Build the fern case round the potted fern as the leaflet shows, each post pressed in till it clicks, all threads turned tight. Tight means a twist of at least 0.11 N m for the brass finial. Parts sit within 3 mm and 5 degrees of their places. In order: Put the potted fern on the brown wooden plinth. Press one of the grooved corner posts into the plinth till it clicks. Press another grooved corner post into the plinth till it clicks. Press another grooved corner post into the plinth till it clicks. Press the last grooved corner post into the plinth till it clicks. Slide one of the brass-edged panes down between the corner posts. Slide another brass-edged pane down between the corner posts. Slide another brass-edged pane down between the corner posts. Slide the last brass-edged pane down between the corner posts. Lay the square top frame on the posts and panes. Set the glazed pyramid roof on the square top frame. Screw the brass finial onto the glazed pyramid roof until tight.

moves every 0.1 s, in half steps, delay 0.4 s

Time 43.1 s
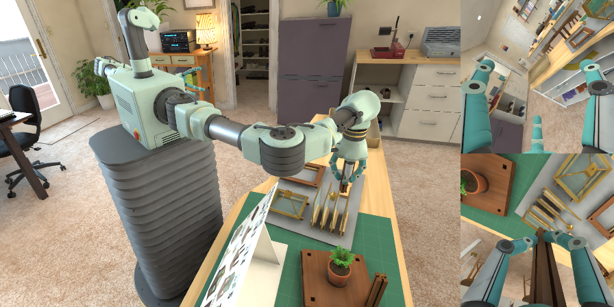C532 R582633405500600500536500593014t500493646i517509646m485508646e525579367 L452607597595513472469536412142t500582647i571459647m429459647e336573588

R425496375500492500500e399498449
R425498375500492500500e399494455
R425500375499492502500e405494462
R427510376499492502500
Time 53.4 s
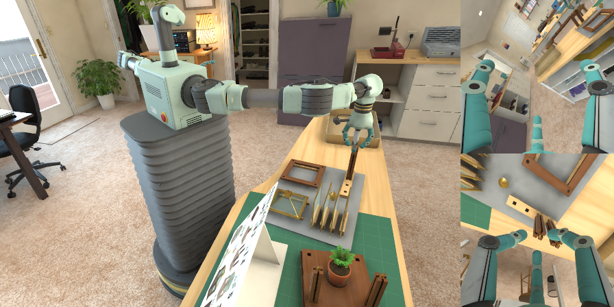C532 R617642469500600500549500587040t500472646i525514646m476514646e560575429 L468607632595513471468536412142t500582647i571459647m429459647e352573623

R500588496
R499600497
R498602499
R498592499
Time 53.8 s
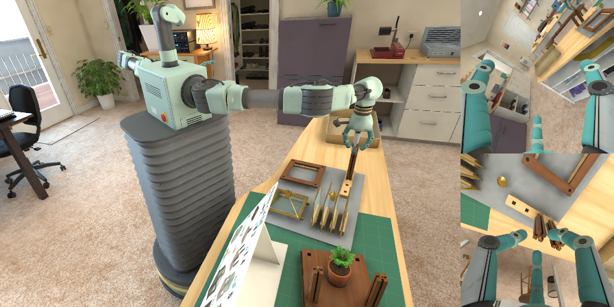C532 R618646469500600500549500587040t500472646i525514646m476514646e560576429 L468607633595513471468536412142t500582647i571459647m429459647e352573623

R496578499
R498556499
R498540499
hold
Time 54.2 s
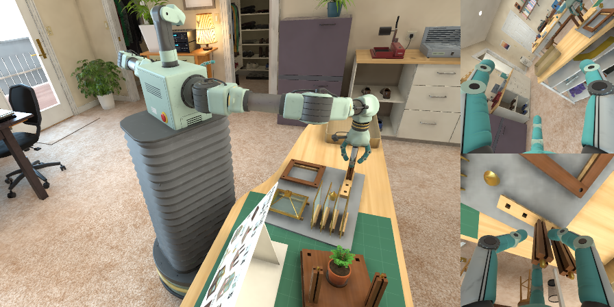C532 R618662469500600500548500587040t500472646i525514647m476514646e561583431 L469607633595513471468536412142t500582647i571459647m429459647e352573623

hold
R498500499
hold
hold
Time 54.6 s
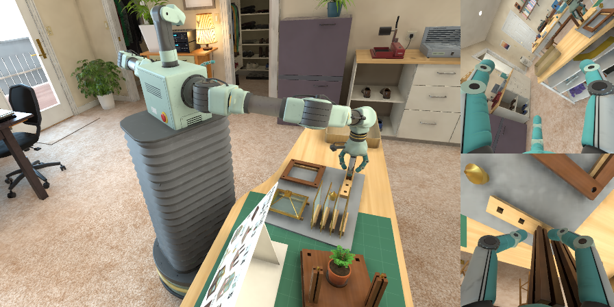C532 R618672469500600500549500587040t500472646i525514646m476514646e562588434 L469607633595513471468536412142t500582647i571459647m429459647e352573623

Rt500505500i496498500m504498500
hold
Ri496498500
Rt500505500i496498500m504498500
Ri496498500m504498500
Rt500504500i496497500
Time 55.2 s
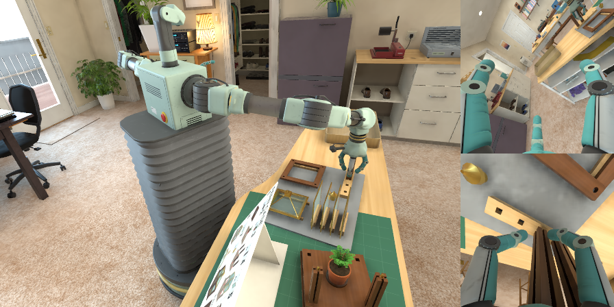C532 R618672469500600500549500587036t500475646i523513647m477513646e562589434 L468607633595513471468536412142t500582647i571459647m429459647e352573623

Rt500505500i496497500m504498500
Ri499500500m504498500
Rt500505500m499500500
Rt500505500i500500499
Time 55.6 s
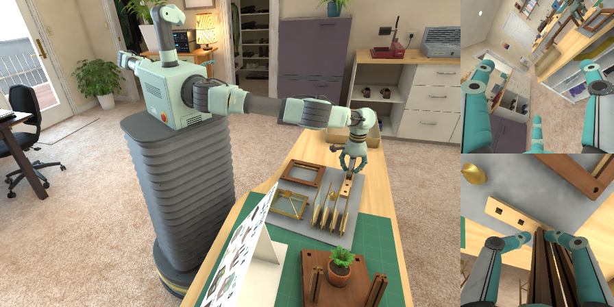C532 R618672469500600500549500587026t500480646i519511647m481511646e562589434 L468607633595513471468536412142t500582647i571459647m429459647e352573623

Rt500505500
Rt500505500m500501500
Rt500505500
Rt500501500m501500500
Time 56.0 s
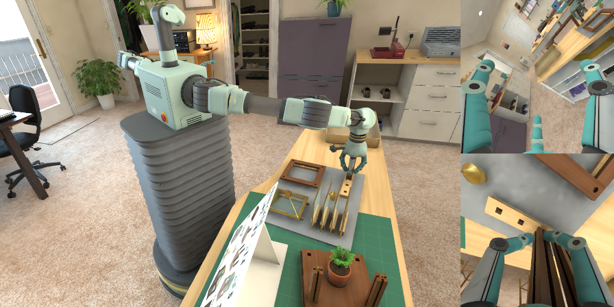C532 R618672469500600500549500587021t500486646i518510647m482510647e562589434 L468607633595513471468536412142t500582647i571459647m429459647e352573623

Rt500503498i494497498m506497498
Rt500507495i489494495m511494495
Rt500510494i486492493m514492493
hold
Ri487494494m512494494
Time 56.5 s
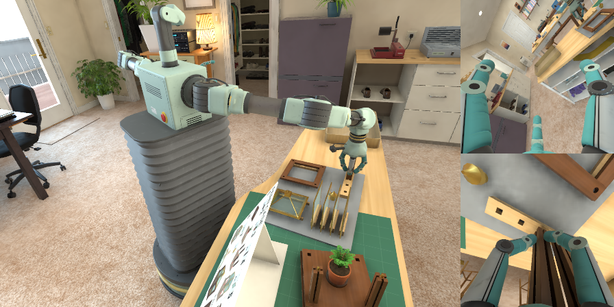C532 R618672469500600500549500587018t500490647i518510646m482510647e562589434 L468607633595513471468536412142t500582647i571459647m429459647e352573623

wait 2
R499482497
R499462491
R501436470500498500500
R500422444500494500500
R500432408500492500500
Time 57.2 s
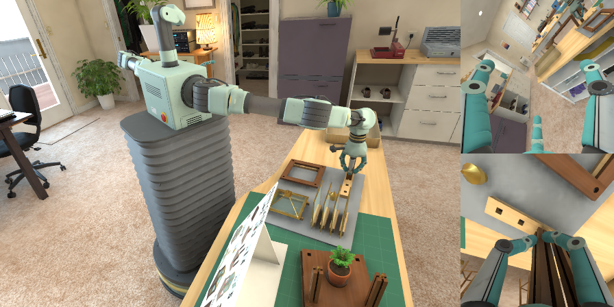C532 R618672469500600500549500587014t500492645i516508646m484509646e562589434 L468607633595513471468536412142t500582647i571459647m429459647e352573623

R498454380500490500500
R495476361500488500500
R489486353500488500500
R483490352500488500500
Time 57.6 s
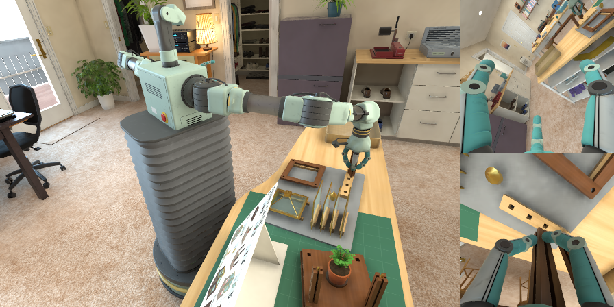C532 R618663464500600500547500588014t500492645i516508646m484509646e560585430 L469607633595513471468536412142t500582647i571459647m429459647e352573623

R476490354500488500500
R469492356500488500500
R462492357498488499500
R456494357498488499500
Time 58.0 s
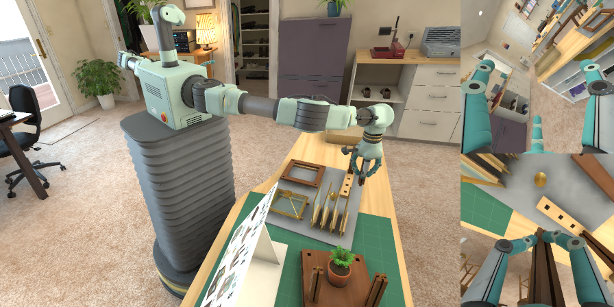C532 R618659442500600500541500591014t500492645i516508646m484509646e554583419 L469607632595513471468536412142t500582647i571459647m429459647e352573623

R450494361498486499500
R443496363500486500500m512496494
R435496366500488500500
R430498369500488500500
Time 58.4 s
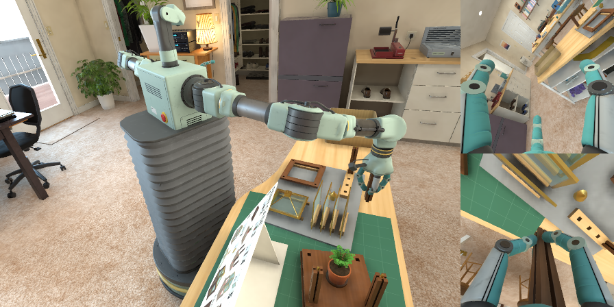C532 R613658418500600500535500594014t500492645i516508646m484509646e546582408 L469607632595513471468536412142t500582647i571459647m429459647e352573623

R424500373500488500500e436504450 Le501502503
R418506377500488500500e432508453
R417514385500488500500
R427522404499490502500
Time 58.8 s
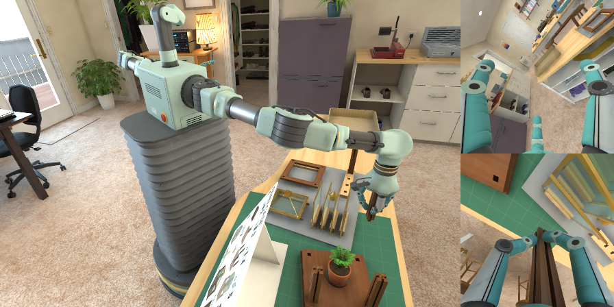C532 R604658395500600500528500596014t500492645i516508646m484509646e537582398 L469607632595513471468536412142t500582647i571459647m429459647e352573623

R442526427
R465520457498496499500
hold
R492502493
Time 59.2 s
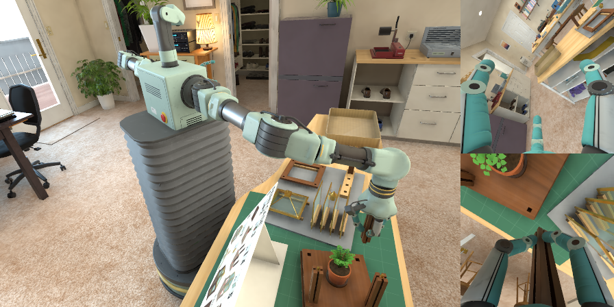C532 R591659376500600500521500598014t500492645i517508646m484509646e526583390 L469607632595513471468536412142t500582647i571459647m429459647e352573623

R496498499500500500500
hold
hold
hold
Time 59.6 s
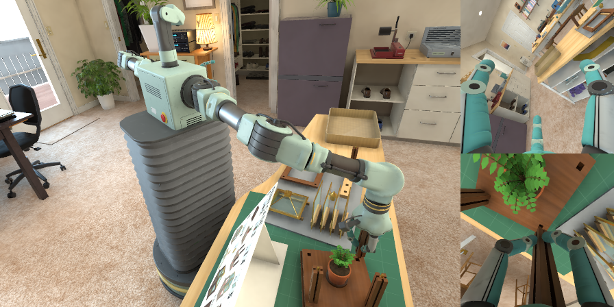C532 R586663368500600500519500598014t500492645i517508646m484509646e521583387 L469607632595513471468536412142t500582647i571459647m429459647e352573623

R498498499
R497504501
R497508501
R499510504
R497512501
R497512501
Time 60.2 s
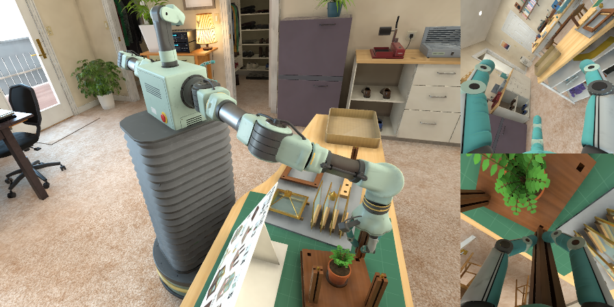C532 R586663368500600500519500598014t500492645i517508646m484509646e521583387 L469607632595513471468536412142t500582647i571459647m429459647e352573623

R498512499
R497512501
R498512499
R498512499t501508496i486495493m513496494
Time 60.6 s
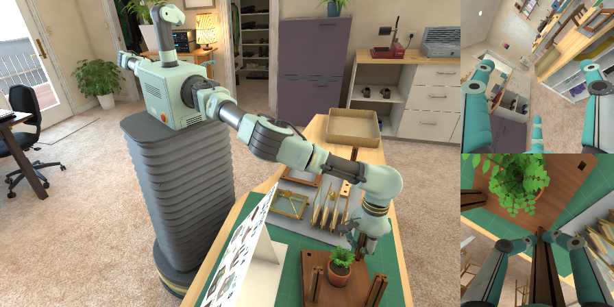C532 R586665368500600500519500598014t500492645i517508646m484509646e522584388 L469607632595513471468536412142t500582647i571459647m429459647e352573623

R498512499
R497512501
R497512501
R498512499
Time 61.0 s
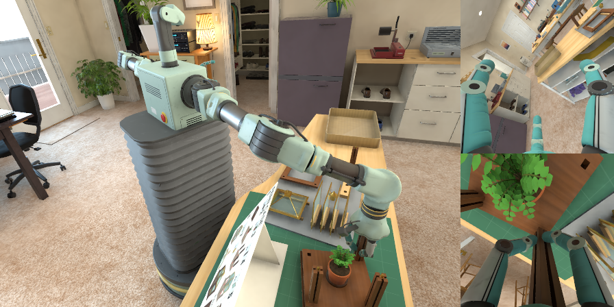C532 R586668368500600500519500598014t500492645i516508646m484509646e523584388 L469607632595513471468536412142t500582647i571459647m429459647e352573623

R498514499
R498520499
R498522499
R498526499i488494494m512494494
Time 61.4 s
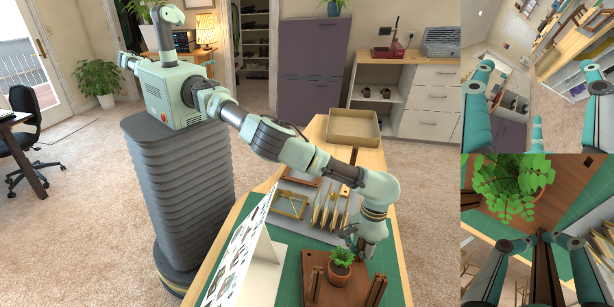C532 R586670368500600500519500598014t500492645i516508646m484509646e524585389 L468607633595513471468536412142t500582647i571459647m429459647e352573623

R498528499
hold
hold
R504504495500500500500
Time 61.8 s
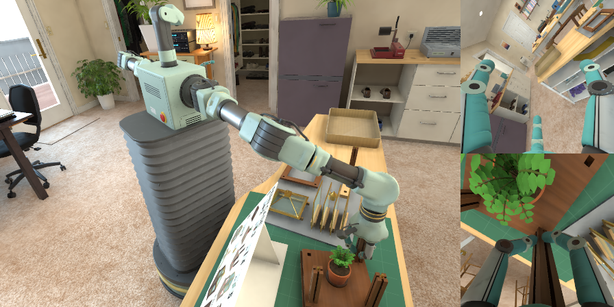C532 R586670368501600500519500598013t500492645i516508645m484509645e525585389 L468607633595513471468536412142t500582647i571459647m429459647e352573623

hold
R504506495500500500500
hold
hold
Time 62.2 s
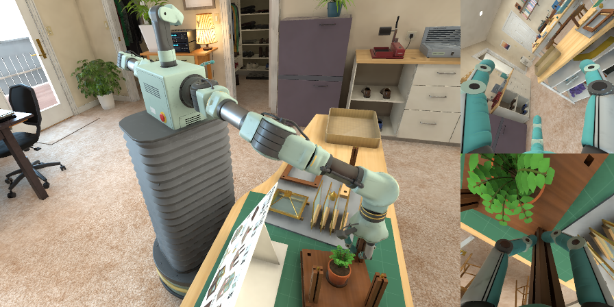C532 R586670369501600500519500598013t500492646i516507645m484508645e525585390 L468607633595513471468535412142t500582647i571459647m429459647e353573624

hold
R501502496
hold
hold
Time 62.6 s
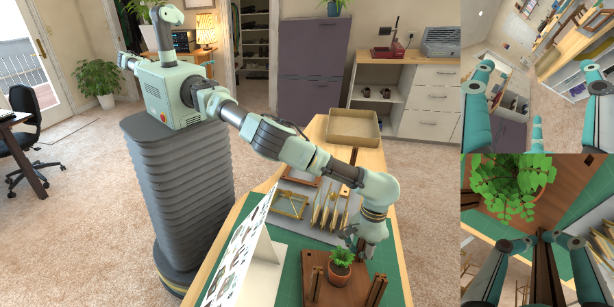C532 R586670368501600500519500598014t500492645i517508645m485509645e525585389 L468607633595513471468536412142t500582647i571459647m429459647e352573624

hold
Rm510494495
Rt500504498i494497498m505497498
R503506497t500499500i501500500m500501500
Rt500498500i501501500m499501500
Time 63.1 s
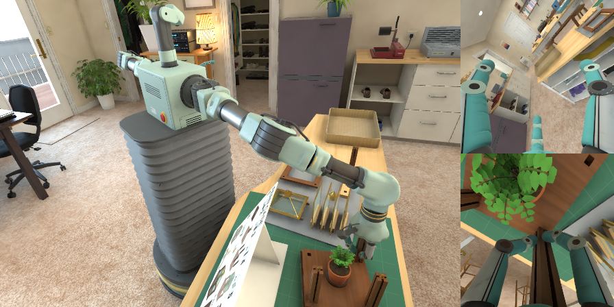C532 R586670368501600500519500598014t500492646i517508646m484509645e524585389 L468607633595513471468536412142t500582647i571459647m429459647e352573623

Rt500497500i502501500m497501500
Rt500496500i502502500m496502500
Rt500486500i507506500m492505500
R499506497t500484501i510509500m492505501
Ri508507500m495503501
Ri502502501m499501501
Ri497499500
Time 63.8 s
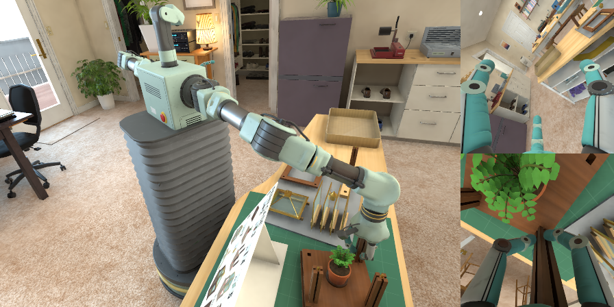C532 R586670368501600500519500598020t500489646i521509646m482510646e525585389 L468607633595513471468536412142t500582647i571459647m429459647e352573623

Rt500499500i495497500
Ri496498500
hold
R499502497
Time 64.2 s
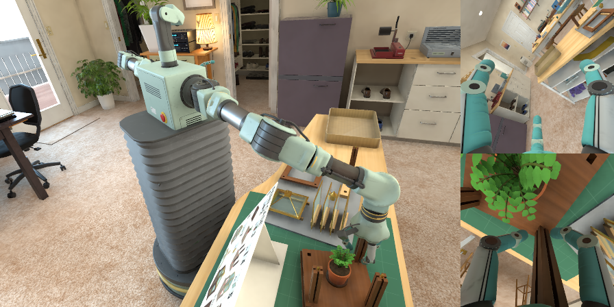C532 R586670368501600500519500598043t500473647i529517646m475514646e524585389 L468607633595513471468536412142t500582647i571459647m429459647e352573623

R499486497
R499460497
R498422499
R496386500
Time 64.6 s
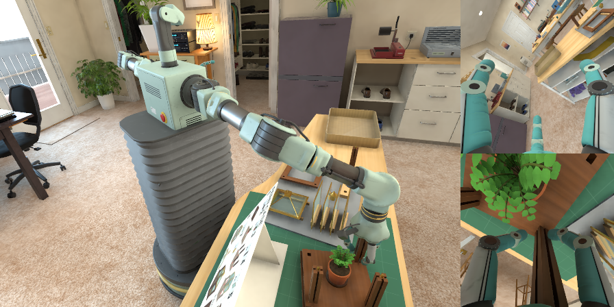C532 R586670368501600500519500598040t500472647i525514647m476514647e524585389 L468607633595513471468536412142t500582647i571459647m429459647e352573623

R496364505498500499500
R501356515497500497500e467466485
R509376540490504488500
R519410569481506476500
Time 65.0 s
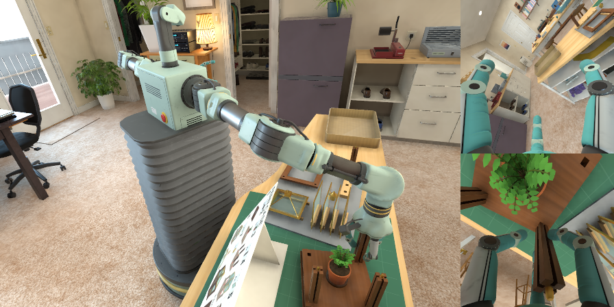C532 R587663368501600500519500598039t500472647i524514647m476514647e523584388 L469607632595513471468536412142t500582647i571459647m429459647e352573623

R528448596477508466500
R532474613477510459500
R533490622478510455500e478518490
R534498624484508453500
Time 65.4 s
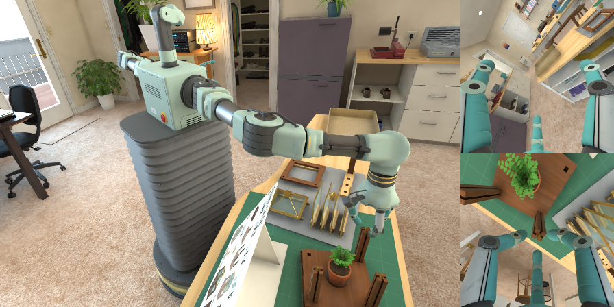C532 R588642371504600497520502598039t500472647i524514647m476514647e517578385 L468607632595513471468536412142t500582647i571459647m429459647e352573623

R537500627491508456500
R538502630499508463500
R541502635508508473500
R543502636515506482500
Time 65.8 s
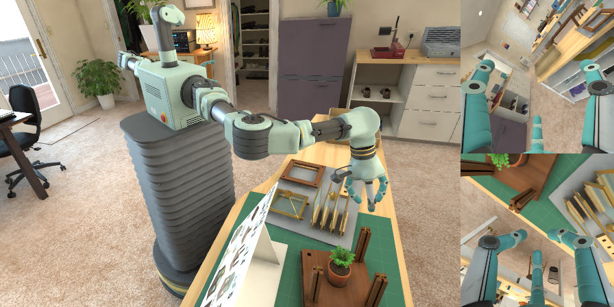C532 R593638389525595482526511596039t500472647i524514647m476514647e511578382 L468607633595513471468536412142t500582647i571459647m429459647e352574623

R544502638519506490500
R545502637520506493500
R545502637520506497500
R545500637522506500500
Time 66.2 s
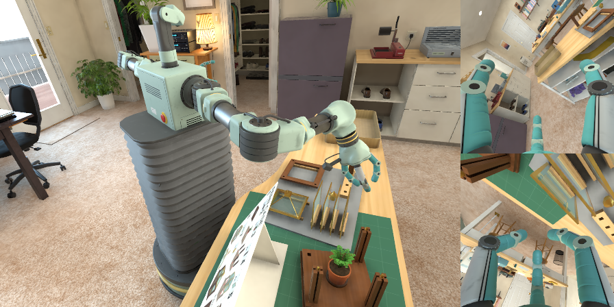C532 R601638410543588480532506594039t500472647i524514647m476514647e515581384 L469607633595513471468536412142t500582647i571459647m429459647e352574623

R544500632521508512500
R544500628521508525500
R544500621520508538500e605488606 Le504502501
R545498620517508545500
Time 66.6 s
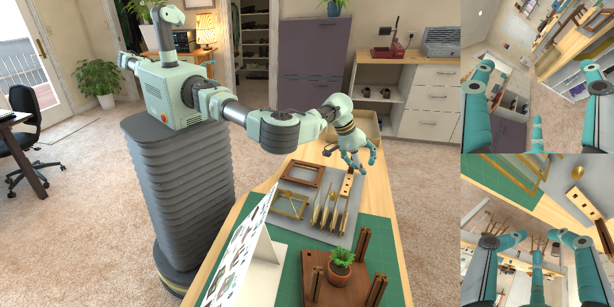C532 R608639433546588488536494593039t500472647i524514647m476514647e528581391 L469607633595513471468536412142t500582647i571459647m429459647e352573623

R543498617512508547500
R543502617508508548500
R536510608506508541500
R528516590502506533500
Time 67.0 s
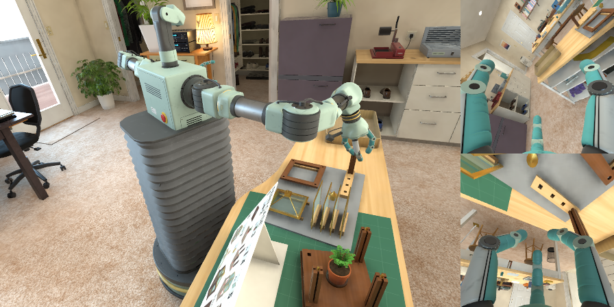C532 R616640454532595497541489590039t500472647i524514647m476514647e544581405 L469607633595513471468536412142t500582647i571459647m429459647e352573623

R518516560501504520500
hold
R503502510
hold
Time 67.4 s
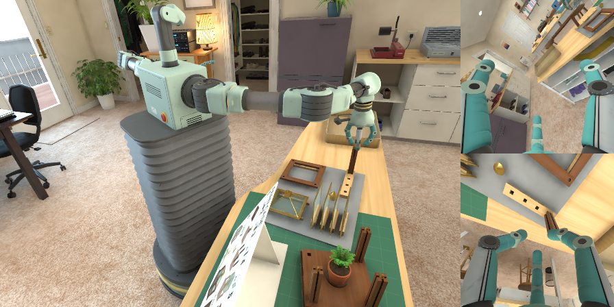C532 R622641473506600500547497588039t500472647i524514647m476514647e560578428 L469607633595513471468536412142t500582647i571459647m429459647e352573623

R498498499500500500500
hold
hold
R500526500
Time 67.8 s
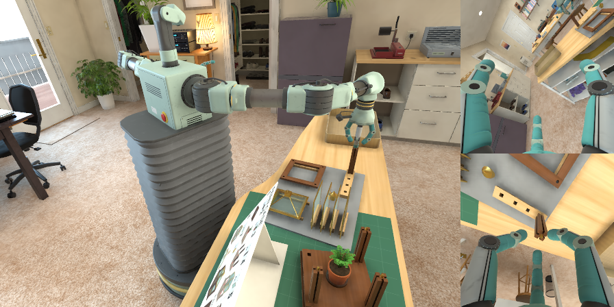C532 R624643479500600500548500587039t500472647i524514647m476514647e564579440 L468607633595513471468536412142t500582647i571459647m429459647e352573623

R500554500500502500500
R500590500
R498608499
R498616499
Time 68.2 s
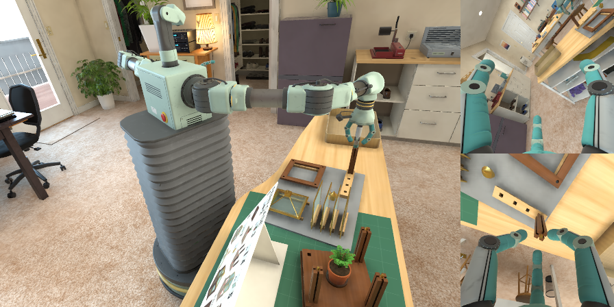C532 R624643479500600500548500588039t500472647i524514647m476514647e564579440 L469607633595513471468536412142t500582647i571459647m429459647e352573623

R499608497
R497584497
R497558497
R496530499
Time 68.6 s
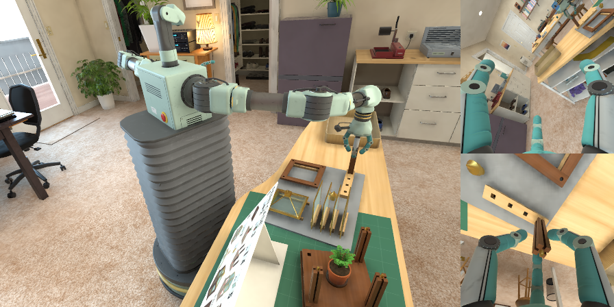C532 R624658479500600500549500587039t500472647i524514647m476514647e565585442 L468607633595513471468536412142t500582647i571459647m429459647e352573623

R498514499
hold
R498500499
hold
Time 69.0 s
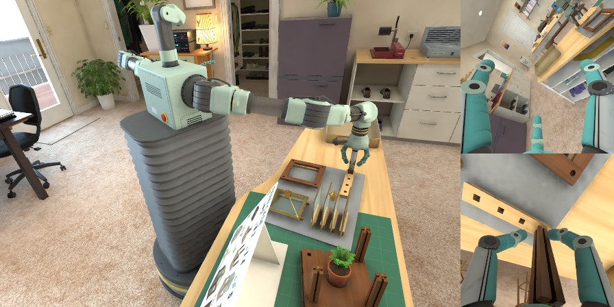C532 R624671479500600500549500587039t500472647i524514647m476514647e565593445 L469607633595513471468536412142t500582647i571459647m429459647e352573623

hold
Rt500505500i496498500m504497500
hold
Rt500505500i496498500m504497500
Rt500505500i496497500m505497500
Rt500505500i496497500m505498500
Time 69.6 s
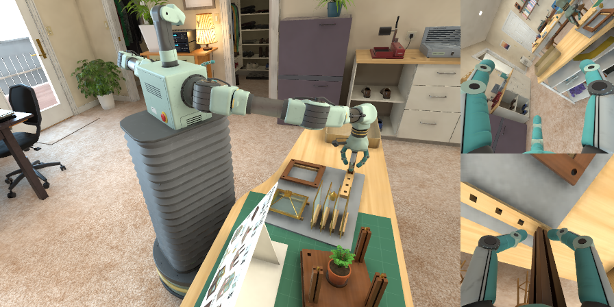C532 R624672479500600500549500587039t500472647i524514647m476514647e565594445 L468607633595513471468536412142t500582647i571459647m429459647e352573623

Rt500505500i496497500m505497500
Rt500505500i495498500m502499500
Rt500505500i499500500m500500499
Rt500505500m500500499
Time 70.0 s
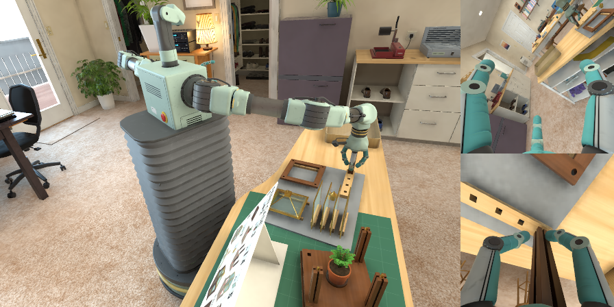C532 R624672479500600500549500587029t500478647i520512647m481511647e565594445 L468607633595513471468536412142t500582647i571459647m429459647e352573623

Rt500505500
Rt500505500
Rt500505500
Rt500505500
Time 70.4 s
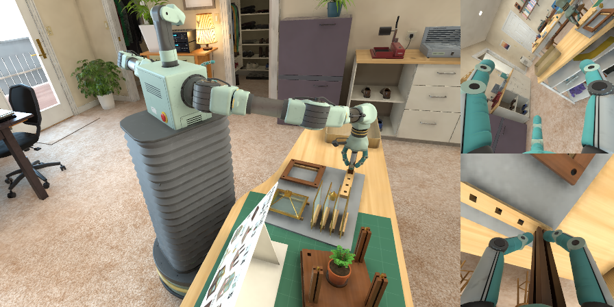C532 R624672479500600500549500587021t500485647i518510648m482510647e565594445 L468607633595513471468536412142t500582647i571459647m429459647e352573623

Rt500503498i494497497m505498498
Rt500506496i489494495m510495496
Rt500509494i484491492m515492493
hold
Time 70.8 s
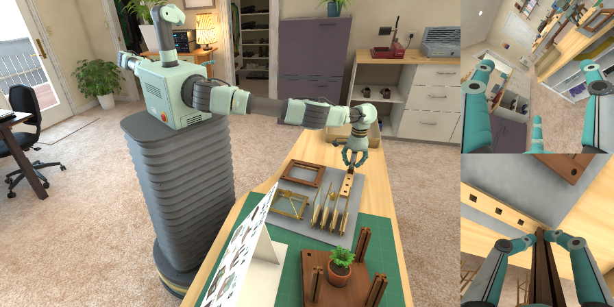C532 R624672479500600500549500587018t500490647i518510647m482510647e565594445 L468607633595513471468536412142t500582647i571459647m429459647e352573623

Rt500509495i485493493
hold
Ri486494493m513494493
Rt500506497i490497496m509497496
Rt500507496i488496495m510496495
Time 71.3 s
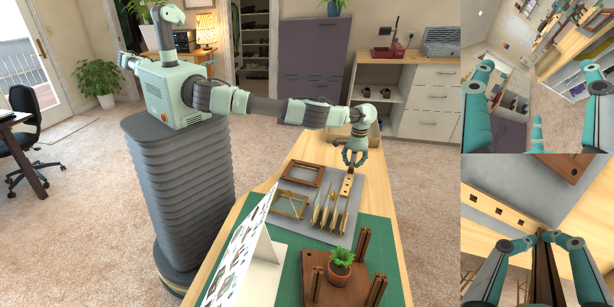C532 R624672479500600500549500587014t500492646i517508646m484508646e565594445 L468607633595513471468536412142t500582647i571459647m429459647e352573623

R499496497
R499482497t500508496i487495494m512495494
R496462494500498500500t500508495i486494493
R489432485500488500500m513494493
R477410470500476500500
R461406445500464500500
R447414424500456500500t500506497i488496495m511496495
R437426408500452500500t500505497i490497495m510497496
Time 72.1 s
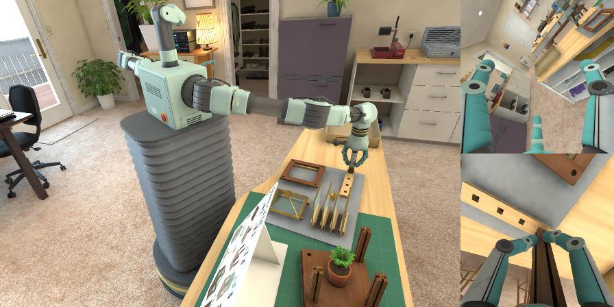C532 R624671479500600500549500587014t500492646i516509646m484509646e565593445 L469607633595513471468536412142t500582647i571459647m429459647e352573623

R432434402500450500500
R431436401500450500500t500507497i488496495m511496495
R429438400499450502500t500508496i487495494m513495494
R429440400499450502500t500506497i488496495m511496495
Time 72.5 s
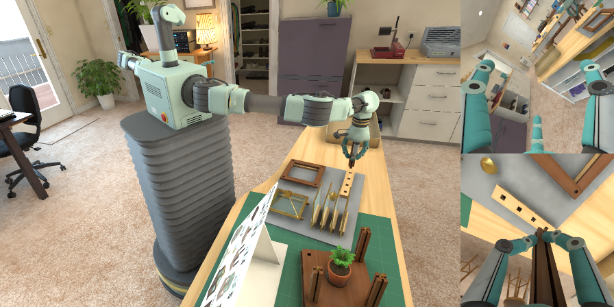C532 R619657472500600500533500594014t500492645i516509646m484508646e561585432 L468607633595513471468536412142t500582647i571459647m429459647e352573623

R429440398499450502500
R427444398499450502500
R426450395500448500500t500506497i487495494m512495494
R425462393500448500500t500505497i488496495m511496495e414512429
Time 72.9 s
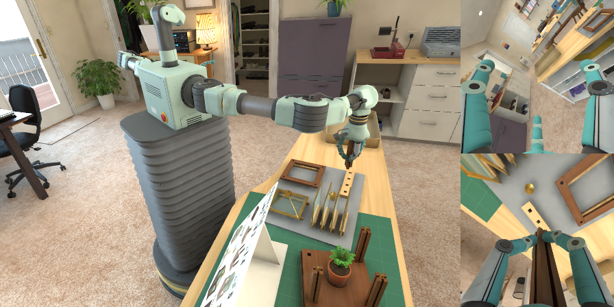C532 R608646456501600500506500600014t500492646i517509646m484509646e551581414 L469607632595513471468536412142t500582647i571459647m429459647e352573623

R424474390500448500500i489496495m510497495e410518434
R424484390499450502500e408520437
R422490389499450502500
R422494389499448502500
